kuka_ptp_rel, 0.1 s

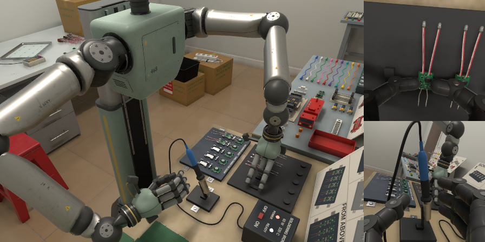R joints 46 86 -108 107 38 62 128, 363 -265 122, 25 96 10, 87 -27 42, 38, tips 0 -29 145, 23 27 146, 0 27 146, -23 27 147. L joints 96 10 -117 85 -63 8 75, 539 27 6, 0 -2 -100, 2 100 -2, 13, tips 0 17 129, 23 -102 130, 0 -14 130, -23 -102 130. Torso joints 688. Base. Camera 698 -694 711, -48 67 -57, 83 56 -4

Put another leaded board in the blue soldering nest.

R: GRIP(38.3)
L: GRIP(0.0)
L: SET_middle({middle_x 0.0, middle_y 1.0, middle_z 1.0})
